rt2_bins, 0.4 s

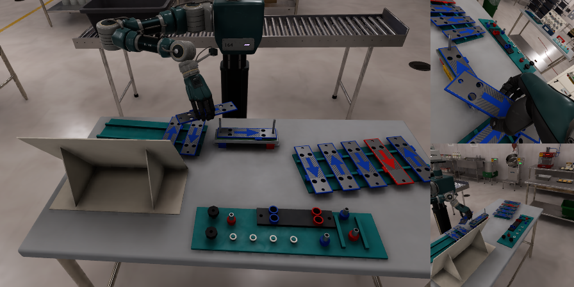R 447 -88 142, -6 9 -99, 89 46 -1, 51, tips 15 15 124, 21 80 125, 4 80 126, -13 80 122, -28 76 109. Base. Camera 1315 31 751, -75 -8 -66, -8 100 -4

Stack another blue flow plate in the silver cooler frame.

0 134 200 130 128 128 70 161 128 128 128 128 128 128 128 128 128 128 128 128 128 128 128 128 128 128
